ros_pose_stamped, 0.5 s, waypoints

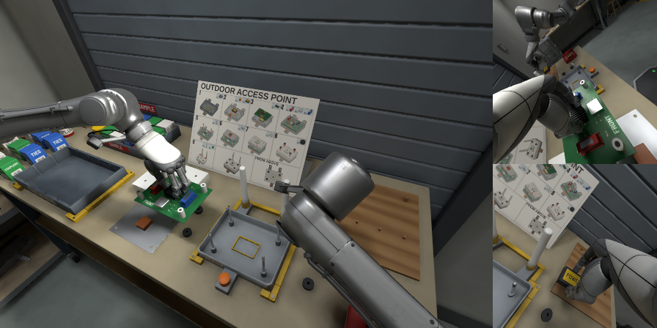R 648 -301 118, 2 -1 -100, 99 -11 2, 18, tips 15 26 134, 16 72 135, 7 49 68, -11 47 60. L 606 75 134, 0 0 -100, 15 99 0, 25, tips 15 -29 134, 26 -70 135, 7 -70 135, -11 -47 60. Base. Camera 262 -271 573, 71 28 -64, 32 -95 -6
right_pose: {position: {x: 0.6479, y: -0.3005, z: 0.1175}, orientation: {x: 0.745, y: 0.666, z: 0.007, w: 0.010}}
right_gripper: {position: 0.0182}
right_thumb: {thumb_x: 0.0145, thumb_y: 0.0262, thumb_z: 0.1342}
right_index: {index_x: 0.0159, index_y: 0.0723, index_z: 0.1352}
right_middle: {middle_x: 0.0071, middle_y: 0.0488, middle_z: 0.0679}
right_ring: {ring_x: -0.0108, ring_y: 0.0470, ring_z: 0.0601}
left_pose: {position: {x: 0.6060, y: 0.0746, z: 0.1341}, orientation: {x: -0.076, y: -0.997, z: -0.002, w: 0.001}}
left_gripper: {position: 0.0246}
left_thumb: {thumb_x: 0.0150, thumb_y: -0.0291, thumb_z: 0.1343}
left_index: {index_x: 0.0258, index_y: -0.0697, index_z: 0.1353}
left_middle: {middle_x: 0.0075, middle_y: -0.0701, middle_z: 0.1347}
left_ring: {ring_x: -0.0107, ring_y: -0.0471, ring_z: 0.0599}
base: {forward: 0.0000, left: 0.0000, turn_left: 0.000}

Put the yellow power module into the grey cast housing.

right_pose: {position: {x: 0.5788, y: -0.2170, z: 0.1241}, orientation: {x: 0.754, y: 0.657, z: 0.002, w: 0.004}}
right_gripper: {position: 0.0030}
right_thumb: {thumb_x: 0.0155, thumb_y: 0.0487, thumb_z: 0.1282}
right_index: {index_x: 0.0198, index_y: 0.0514, index_z: 0.1293}
right_middle: {middle_x: 0.0071, middle_y: 0.0489, middle_z: 0.0680}
right_ring: {ring_x: -0.0108, ring_y: 0.0471, ring_z: 0.0602}
left_pose: {position: {x: 0.6057, y: 0.0743, z: 0.1349}, orientation: {x: -0.076, y: -0.997, z: -0.002, w: 0.000}}
left_gripper: {position: 0.0101}
left_thumb: {thumb_x: 0.0140, thumb_y: -0.0511, thumb_z: 0.1278}
left_index: {index_x: 0.0241, index_y: -0.0591, index_z: 0.1315}
left_middle: {middle_x: 0.0061, middle_y: -0.0595, middle_z: 0.1301}
left_ring: {ring_x: -0.0107, ring_y: -0.0472, ring_z: 0.0599}
base: {forward: -0.0001, left: -0.0001, turn_left: 0.000}
